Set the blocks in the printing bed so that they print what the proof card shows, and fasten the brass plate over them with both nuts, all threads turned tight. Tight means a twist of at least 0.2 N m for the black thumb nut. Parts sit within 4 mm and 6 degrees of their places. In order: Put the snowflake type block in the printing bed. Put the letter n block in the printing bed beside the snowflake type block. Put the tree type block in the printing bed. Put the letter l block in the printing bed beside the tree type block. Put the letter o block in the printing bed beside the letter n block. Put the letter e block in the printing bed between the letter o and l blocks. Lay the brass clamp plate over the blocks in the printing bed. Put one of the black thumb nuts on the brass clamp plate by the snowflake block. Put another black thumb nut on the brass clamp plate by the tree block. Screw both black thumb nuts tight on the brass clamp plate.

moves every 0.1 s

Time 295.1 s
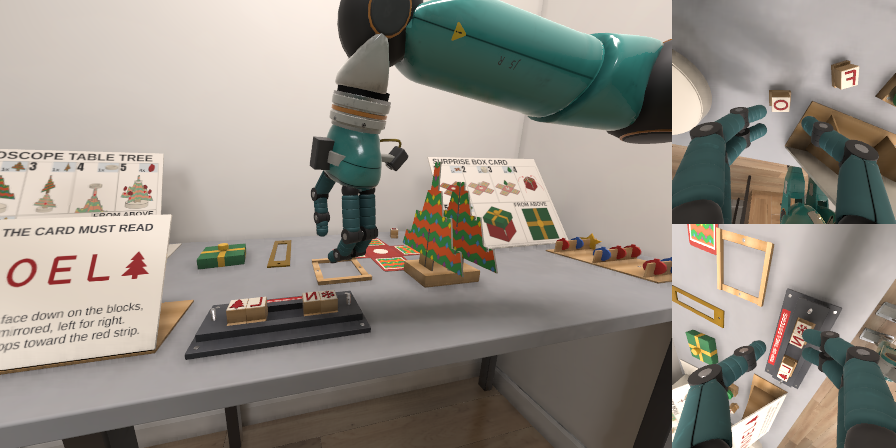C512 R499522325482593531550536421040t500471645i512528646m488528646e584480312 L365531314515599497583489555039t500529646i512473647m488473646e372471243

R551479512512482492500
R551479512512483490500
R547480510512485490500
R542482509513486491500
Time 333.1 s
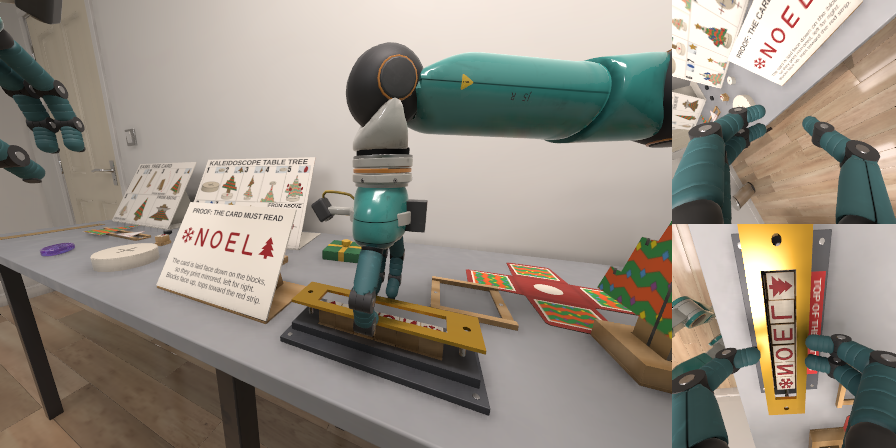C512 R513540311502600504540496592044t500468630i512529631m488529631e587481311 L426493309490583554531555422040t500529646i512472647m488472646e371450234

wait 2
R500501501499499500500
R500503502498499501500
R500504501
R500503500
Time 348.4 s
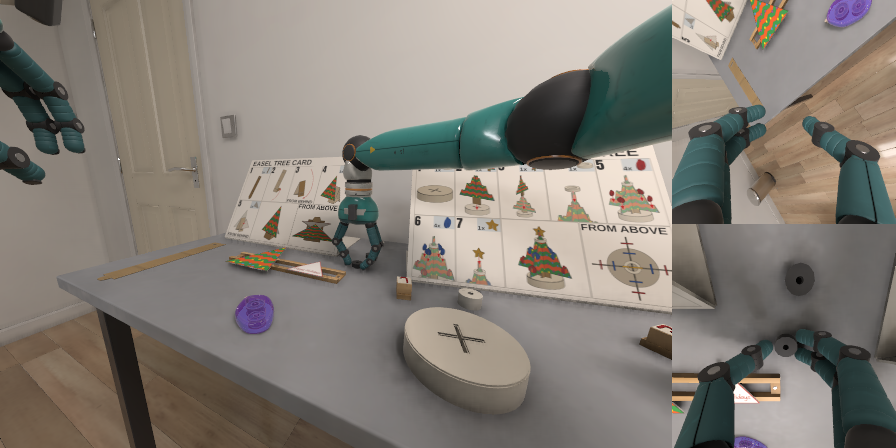C512 R513548371500600499593500463022t500479646i512520647m488518647e561486314 L426493309490583554531555422040t500529646i512472647m488472646e371450234

Rt500505500i500495500m500496500
R500500500t500501500i500498500m500499500
Rt500503498i500498499m500496499
Rt500507497i500496498m500494498
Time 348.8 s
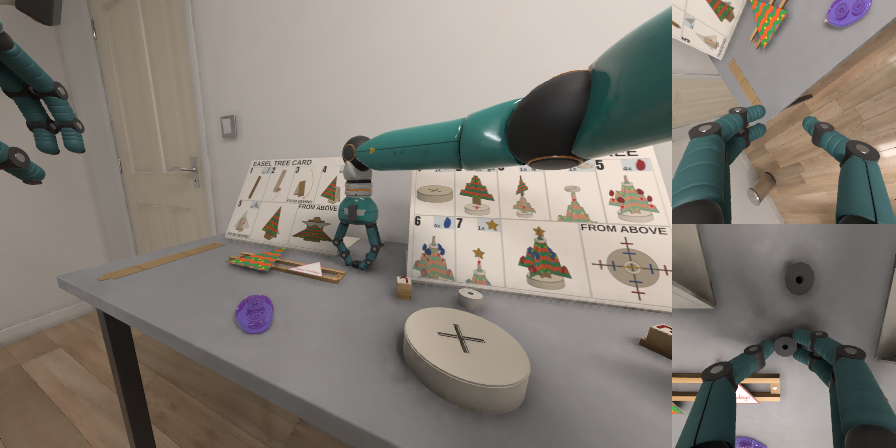C512 R513548371500600499593500463019t500481646i512518647m488517647e561486314 L426493309490583554531555422040t500529646i512472647m488472646e371450234

R500495500t500509496i500494497m500493497
R500489500
R501478498t500509497i500494498m500493497
R503469495500501500500m500493498
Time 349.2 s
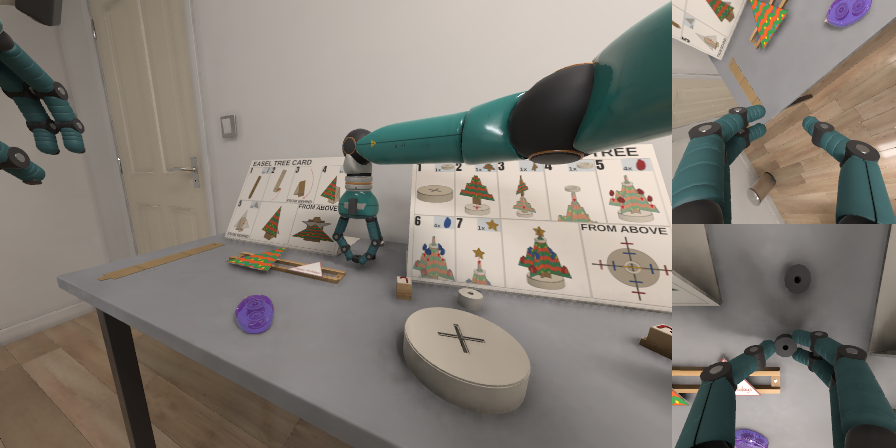C512 R513543371500600499593500463017t500482645i512517646m488516646e562484315 L426493309490583554531555422040t500529646i512472647m488472646e371450234

R510462488500503500500
R516460479500505500500
R520460474500506500500
R522460473500506500500
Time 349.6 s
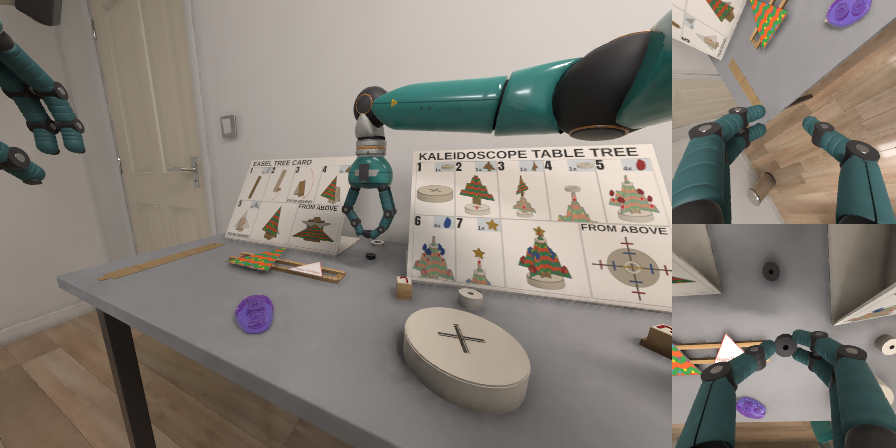C512 R519526363500600501590501457017t500483645i512517646m488516647e575478314 L426493309490583554531555422040t500529646i512472647m488472646e371450234

R520462474499505500500
R518466476499505500500e527477493
R514473482499504500500e520475494
R510481487499503500500e514479495
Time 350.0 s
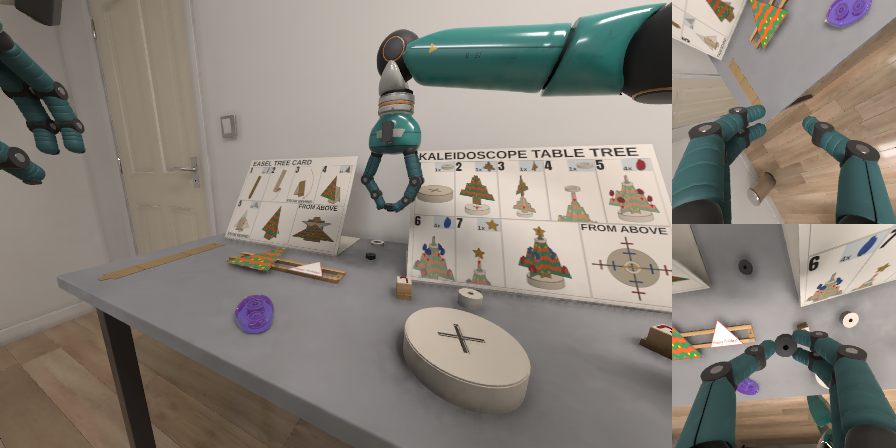C512 R526513354500600501587501451017t500483645i512517646m488516647e587469311 L426493309490583554531555422040t500529646i512472647m488472646e371450234

R506489492
R503494496499501500500
R501497499
hold
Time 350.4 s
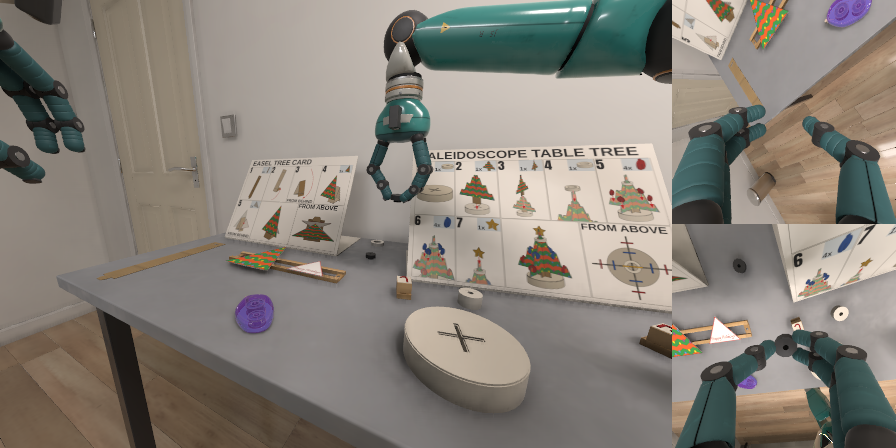C512 R528508351500600500586500449017t500483645i512517646m488516647e589466310 L426493309490583554531555422040t500529646i512472647m488472646e371450234

hold
B500499498
B500497492
B499494483
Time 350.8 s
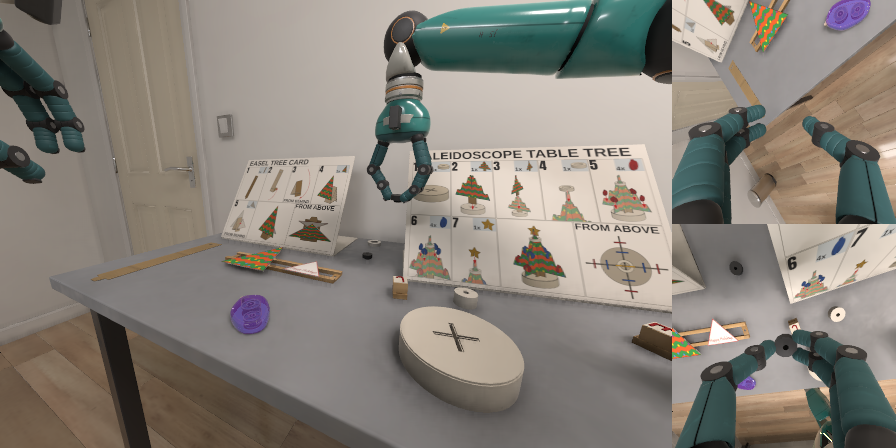C512 R528508351500600500586500449017t500483645i512517646m488516647e588466311 L426493309490583554531555422040t500529646i512472647m488472646e371450233

B498491473
B497488464
B497485456
B497483449
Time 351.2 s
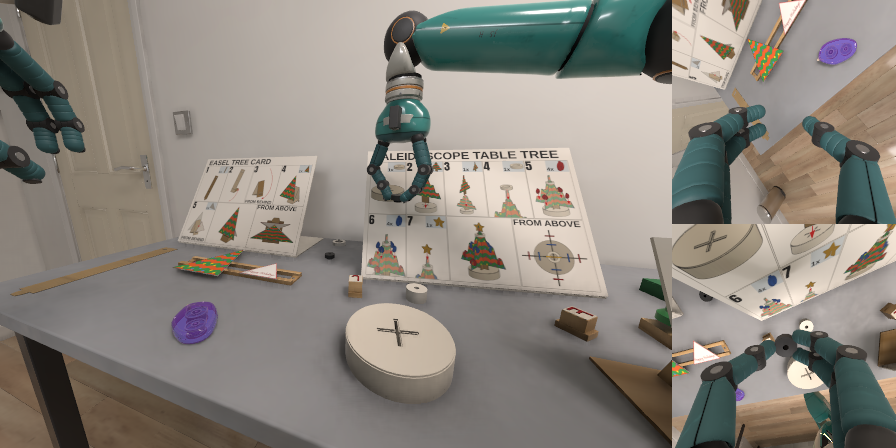C512 R528508351500600500586500448017t500483645i512517646m488516647e589466310 L426493309490583554531555422040t500529646i512472647m488472646e371450234

B496480441
B495478435
Rt500508497m500492497 B495476430
B494475426
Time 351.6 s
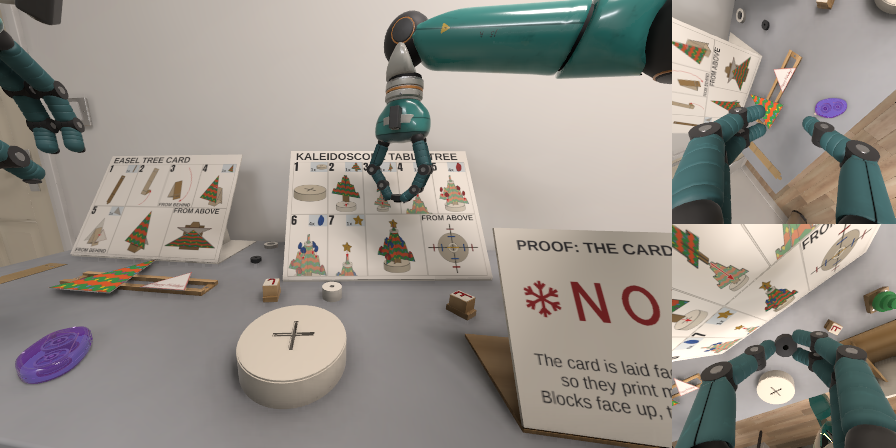C512 R528508351500600500586500448017t500483645i512517646m488516646e584466313 L426493309490583554531554422040t500529646i512472647m488472646e369450230

B494474423
B493473420
B493473419
B493472418
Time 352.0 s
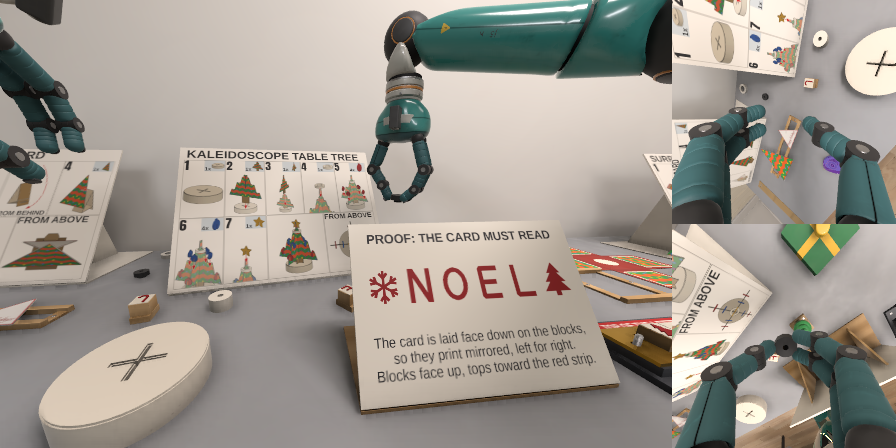C512 R528508351500600500586500449017t500483645i512517646m488516646e589466310 L426493309490583554531554422040t500529646i512472647m488472646e371450234

B494473419
B494474421
B494475426
B495476429
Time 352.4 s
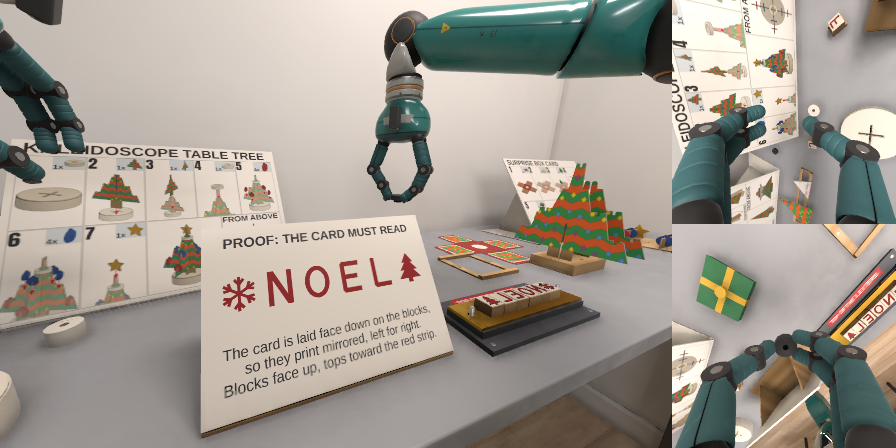C512 R528508351500600500586500449017t500483645i512517646m488516646e585466312 L426493309490583554531554422040t500529646i512472647m488472646e369450230

B495477433
B495479440
B496482446
R499499499500500499500 B497485454
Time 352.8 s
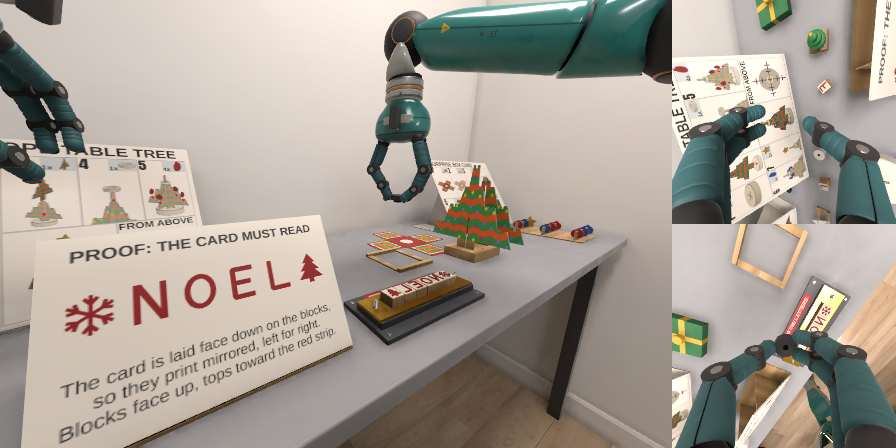C512 R528508351499600500586500449017t500483645i512517646m488516646e586466312 L426493309490583554531555422040t500529646i512472647m488472646e369450231

B498487462
B498490471
B499493479
R500500500 B499496488
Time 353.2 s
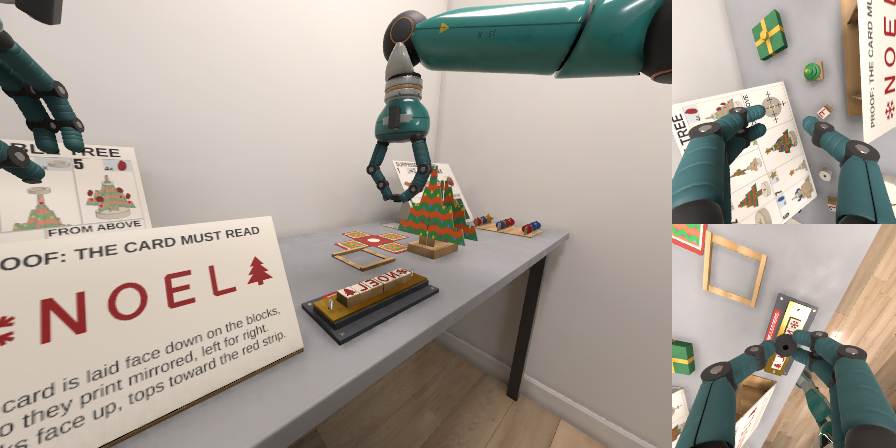C512 R528508351500600500586500449017t500483645i512517646m488516646e588466310 L426493309490583554531555422040t500529646i512472647m488472646e371450234

hold
hold
hold
hold
hold
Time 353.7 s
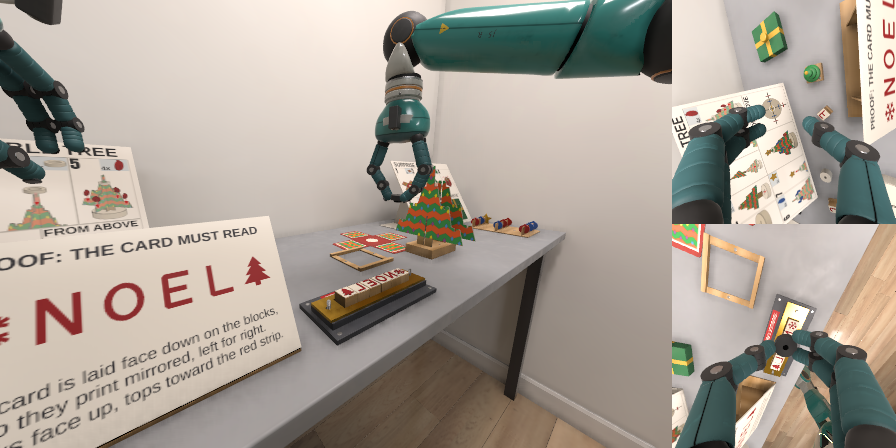C512 R528508351500600500586500449017t500483645i512517646m488516646e589466311 L426493309490583554531555422040t500529646i512472647m488472646e371450234

L494499502499496498500t500498500i500502500m500501500
L485499506498491496500t500492498i500506499m500506499
L473497512496484493500t500497500i500503500m500502500
L463494518495476491500t500490497i500508498m500508498
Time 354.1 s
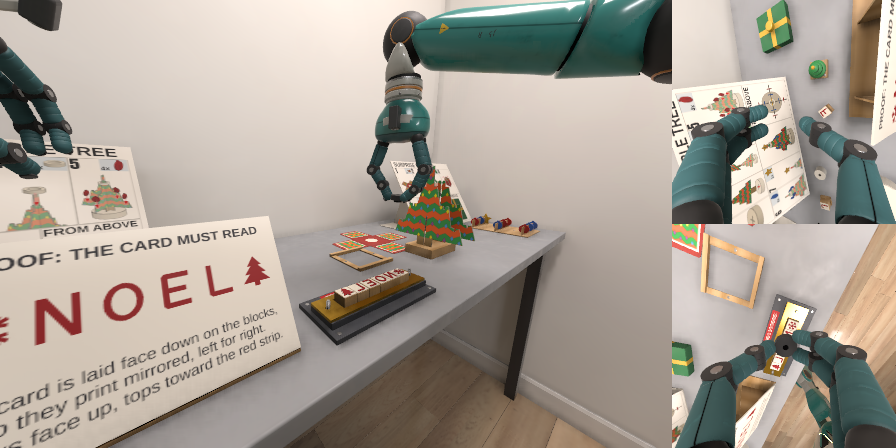C512 R528508351500600500586500449017t500483645i512517646m488516646e589466311 L421493311489585552540551424034t500526645i512475646m488475646e370450233

L459489524495470491500t500502501i500500501m500499501
L459485527496465493500t500502501
L462482524497463495500i500497501m500497501
L463482517498463496500
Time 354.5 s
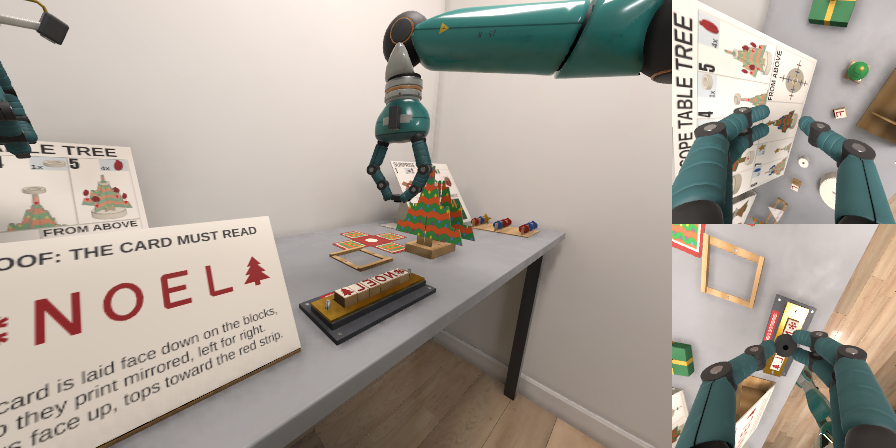C512 R528508351500600500586500449017t500483645i512517646m488516646e589466310 L401486321478591536581538455033t500525645i512476647m488475647e373450240

L457487500497466495500e503494503
L450495482496471494500e495495486
L447501471496476494500e490498475
L449506467495480495500e489501472
